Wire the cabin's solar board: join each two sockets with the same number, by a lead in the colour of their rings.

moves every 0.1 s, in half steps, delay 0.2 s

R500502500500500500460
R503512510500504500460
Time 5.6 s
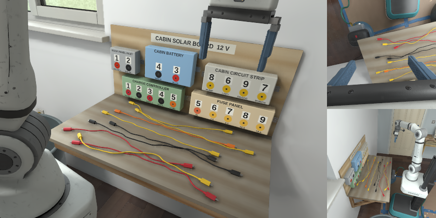C529 R534530358501600499417501555110e443472340

R506530528498512502460
R513550547498516502460
R518566565504518498460
R521574573510518493460
R521578575511516489460
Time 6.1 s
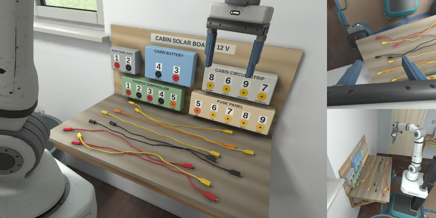C529 R536537365500600499422501562079e446473342

R525580577511514487460
R525580581511514487460
R525580581511514487467
R525580579511512487500
R527580576513512487500
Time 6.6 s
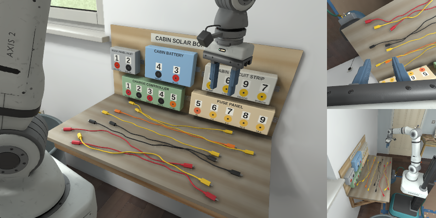C529 R541558386510599508431501573039e452475347

R527580576513514485500
R527580576511514485500
R527580576511512485500
R529580576511512485500
R529580574509512483500
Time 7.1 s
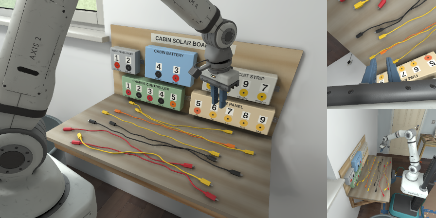C529 R548579407523596516441500581020e462479356

R529580574509512483500
R529580574511512483500
R529580574511512483500
R531580574509510481500
R528574568509508483500
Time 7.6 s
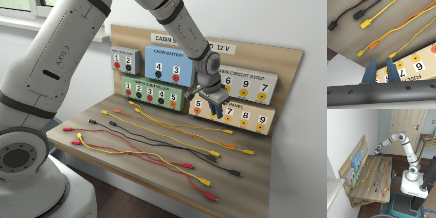C529 R555600427538590521450500587020e473489370

R524562559507506486500
R521554551507506486500
R519550545507506486500
R517546543507504488500
R519542539505504488500
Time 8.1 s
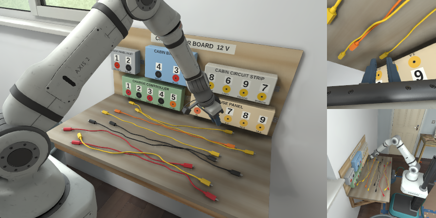C529 R561617443551583524456501590020e482502385

R516536533505504488500
R514530529505504488500
R509520519505504490500
hold
hold
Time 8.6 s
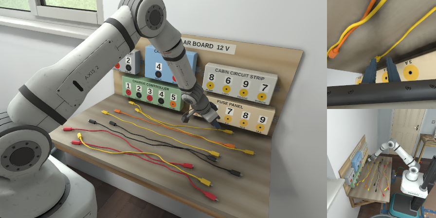C529 R565627453560575526460501592020e486513394

hold
R509514513
R516526529
R516528525
R511518511
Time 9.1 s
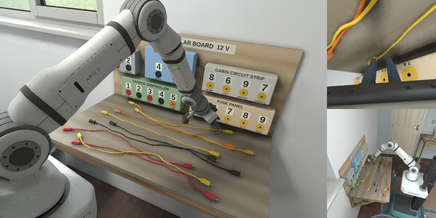C529 R566629455561574526460500592020e487516395

R506508502
hold
hold
hold
R500502498
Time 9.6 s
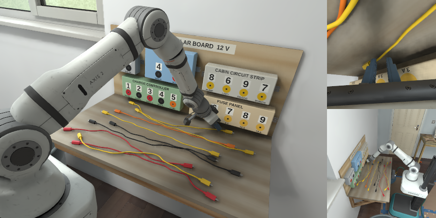C529 R568632458561574526460500592020e489521398

R504506500
R506508502
R506510504
R506510504
R506510502
R508510501
R500502500
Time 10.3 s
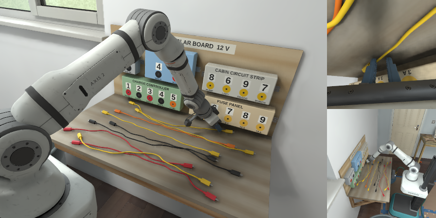C529 R570634458561574526460500592020e490523398

hold
hold
hold
hold
hold
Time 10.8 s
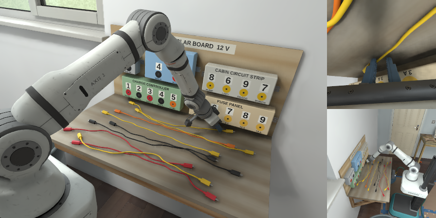C529 R570634458561574526460500592020e490523398

R500502500500500500480
hold
hold
hold
hold
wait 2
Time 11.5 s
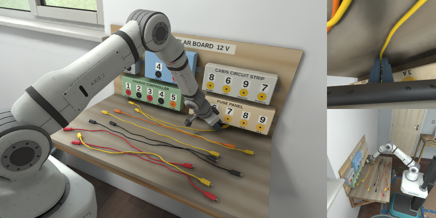C529 R570634459561574526460500592002e490523399

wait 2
R494494492500506500500
R483484481500516500500
R477476453500522500500
R479474423498524500500
R485486421500524500500
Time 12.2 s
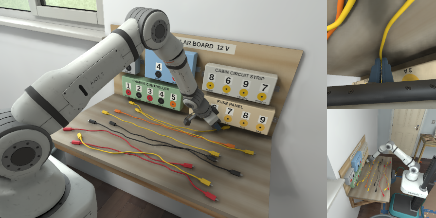C529 R568632457563574523465500594002e488521398

R490506442500524500500
R496520470498524500500
R499522486498520500500
R500514494500512500500
hold
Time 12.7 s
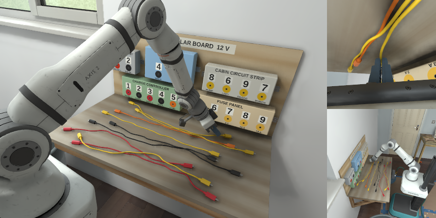C529 R565631441566574507489500599002e486516396

hold
R500502500
hold
R500502500500500500522
hold
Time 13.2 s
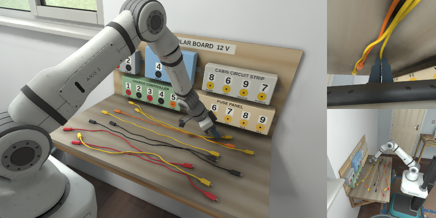C529 R565632440567574505492500600002e486516396

hold
hold
hold
hold
hold
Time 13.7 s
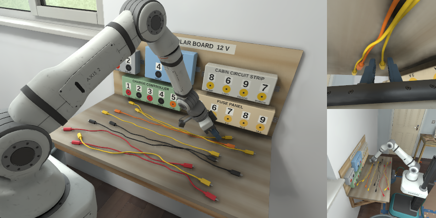C529 R565632440567574505492500600024e486516396

R498494498498500506500
R498484498499500514500
R512478499499500520500
R530478500499498522500
R544484501499498522500
R548490501499498522500
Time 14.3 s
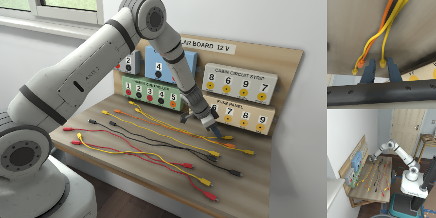C529 R566629440560580504492501600024e487514394

R538500502499498520500
R526510500499498518500
R512510501499500512500
hold
hold
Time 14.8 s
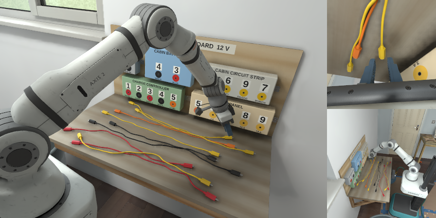C529 R576627441544590504491500600024e494519391

hold
hold
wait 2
R500502498
hold
hold
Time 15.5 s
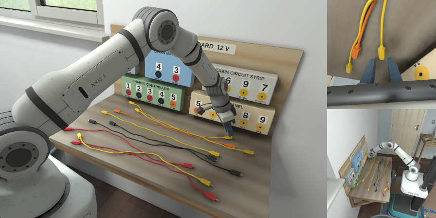C529 R577628441542591504491500600024e494521391

R500514502500506500500
R500528504500510500500
R500534504500508500500
R500530502
R500518500
hold
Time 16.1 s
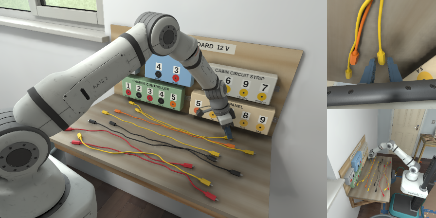C529 R577632441542591501496500600024e495524393

hold
hold
R500500498500500500476
hold
hold
R500502500
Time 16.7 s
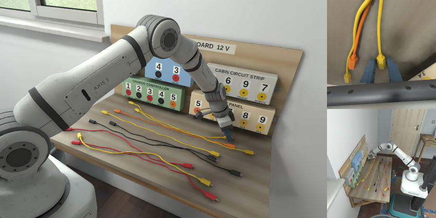C529 R577635441542591501496500600024e496525393

hold
hold
R500496500500492500500
R500484502500480500500
R502474504500468500500
R504474504500464500500
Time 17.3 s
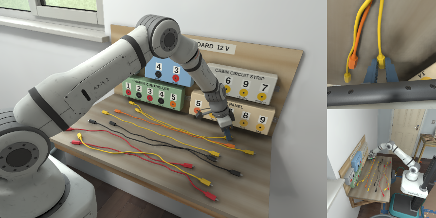C529 R577634441542591502494500600014e496525393

R510476503502462500500
R514476501502462500500
R518476501500460500500
R520478503500460500500
R522482503500460500500
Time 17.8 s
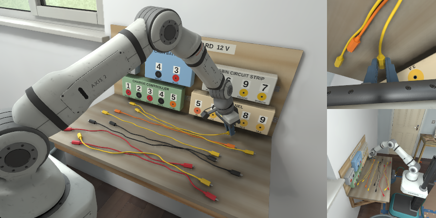C529 R579627442539591516463500593014e496520388

R522484503500460500500
R524486502500460500500
R524490502500460500500
R524494502500460500500
R524500504500460500500
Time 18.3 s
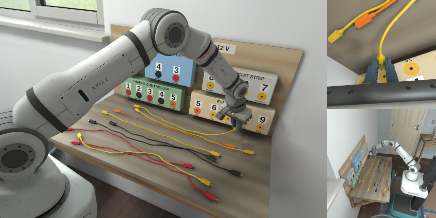C529 R585622443531591528432500573014e500521383

R522502505500464500500
R514506503502470500500
R506504504502478500500
hold
hold
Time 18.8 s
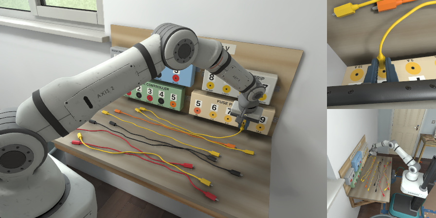C529 R590622444519591537412500547014e506529381

R500502498
hold
hold
R503502510498500500500
R505502518498498500500
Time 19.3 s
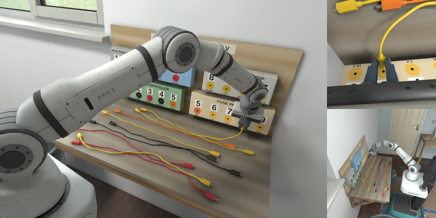C529 R591622444518591538410500543014e507530381

R507504522
R509502519
R509500519
R514500529
R516504535
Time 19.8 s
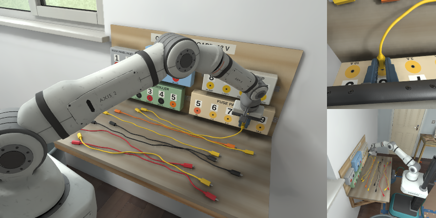C529 R592622448517592537409500542014e508534383

R514504531
R514504531
R512504525
R505502508
R498502494
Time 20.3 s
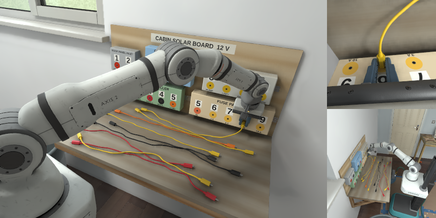C529 R593622450516592535409499542015e509540385

R495502492
R495502492
hold
hold
R498500498500500500500
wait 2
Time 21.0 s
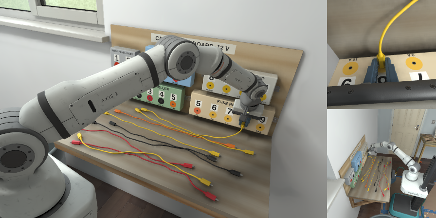C529 R593622450518591538409500542014e508536384

hold
R500500500
hold
hold
hold
R500500500500500500510
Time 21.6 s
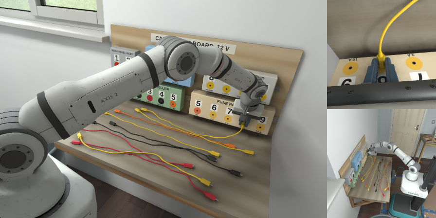C529 R593622450518591538409500542014e508536384

R500500500500500500509
hold
hold
R498500498500504500500
R497490492500514500500
R497480486500526500500
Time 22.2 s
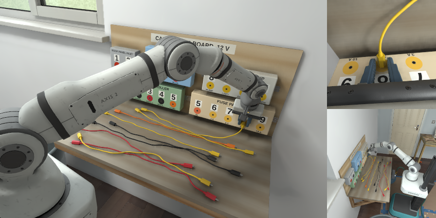C529 R593621450518591538409500542023e508536384

R497474480500534500500
R499476478498536500500
R498478474498538500500
R498480470500538500500
R496482468500538500500
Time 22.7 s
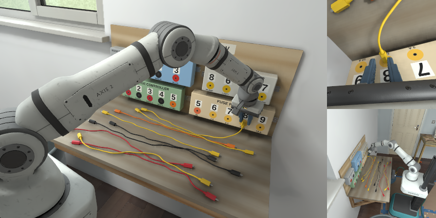C529 R593616446527591531424500565023e504528383

R496484466500538500500
R496488464500536500500
R496492462500536500500
R495498460498538500500
R496502462498538500500
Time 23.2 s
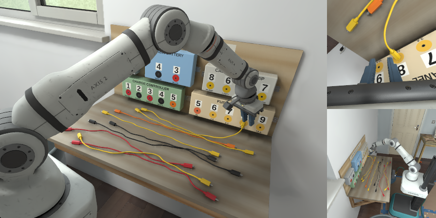C529 R592611437537591521451500587023e500519381

R496510462500538500500
R496518462500538500500
R498528464500538500500
R496536468500538500500
R496544470500538500500
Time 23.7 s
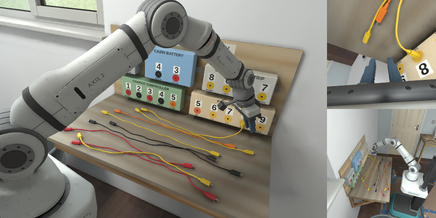C529 R591613427542591507484500599023e498515380

R498544474500538500500
R499542478498538500500
R497538482498536500500
R497530488500532500500
R499520492500526500500
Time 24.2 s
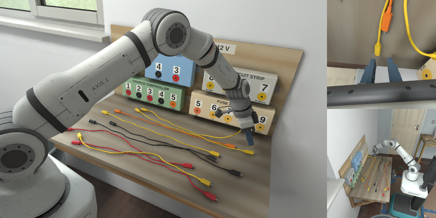C529 R591624420541591492519500598023e500520382

R500508496500514500500
R498504498
R500502498
hold
hold
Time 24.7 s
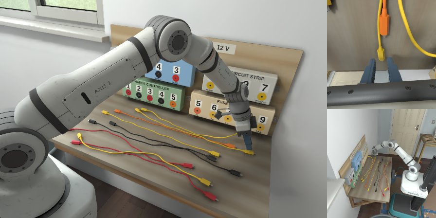C529 R591627418540591486533500594023e502525384

R500502500
R502514498
R506528498
R508534497
R506530498
R502520498
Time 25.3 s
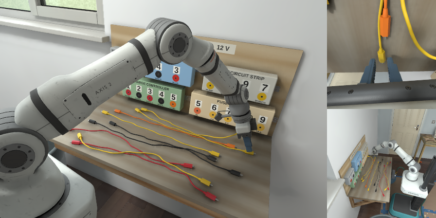C529 R592631418539591486533500594023e504528385

hold
hold
hold
R500502500500498500476
hold
hold
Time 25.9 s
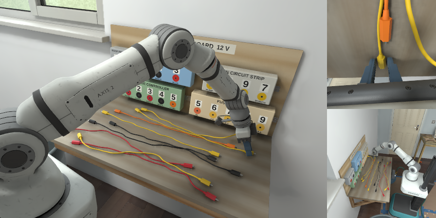C529 R592634418539591486533500594023e504529385

hold
hold
hold
hold
hold
hold
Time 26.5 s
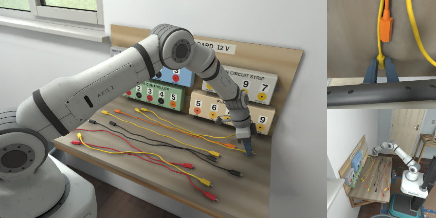C529 R592634418540591486532500595015e504529385

hold
R500494502500494500500
R498484504500480500500
R488466505500470500500
R476446506500466500500
R462432508502464500500
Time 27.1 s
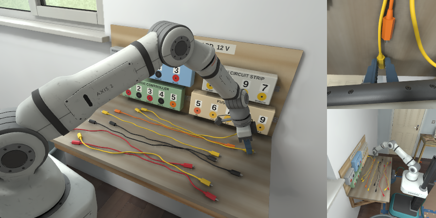C529 R592632418541591490523501597014e504527384

R455422511502462500500
R449416513500462500500
R445414516500462502500
R443420518500464502500
R447426521500464500500
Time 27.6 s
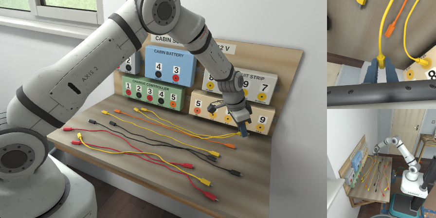C529 R580612421542591505489500599014e493508378

R454438527500462500500
R462456532500462502500
R474482538500464502500
R489508545500464500500
R503534552500462500500
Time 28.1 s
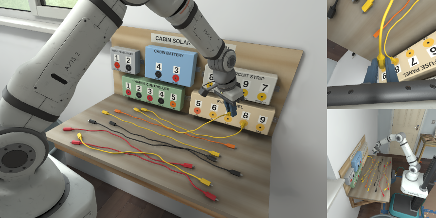C529 R568595427538591518456500590014e481494373

R514554555500462500500
R522566557502462500500
R524570555502462500500
R525570548500462500500
R525568545500462500500
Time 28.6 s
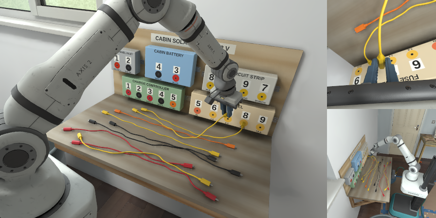C529 R570607442529591530428500569014e487503379

R520556535502466500500
R514540523502470500500
R507522514502480498500
hold
R500502502500498500500
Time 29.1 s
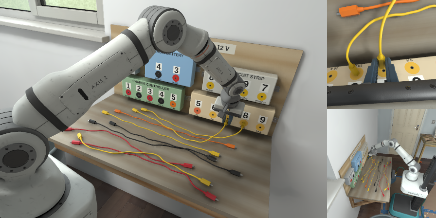C529 R575621451518591538410499544014e498519385

R500500498
hold
R500500504
R503500514498498500500
R505502518
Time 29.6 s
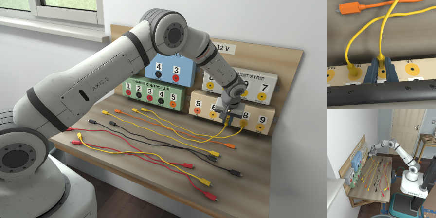C529 R575622452517591538409500542014e499521385

R507504518500498500500
R509502517
R512500523
R516502531
R516504533
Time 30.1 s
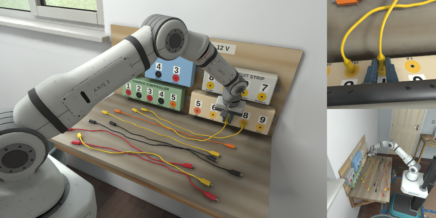C529 R576621456516591537409500541014e500524387

R514502529
R514502529
R507502518
R500502500
R495502492
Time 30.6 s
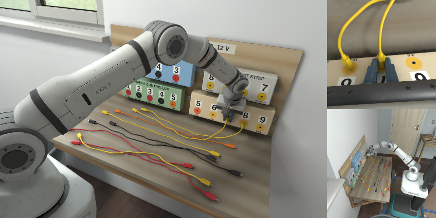C529 R577622458515592535409499542014e501528389

hold
hold
R500500498500500500500
hold
hold
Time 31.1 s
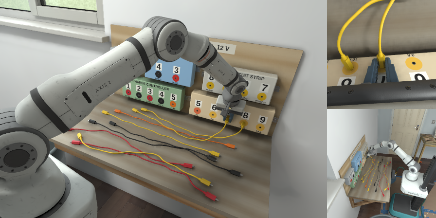C529 R577622458517591538409500541014e500526388

hold
R500500500
hold
hold
hold
R500500500500500500510
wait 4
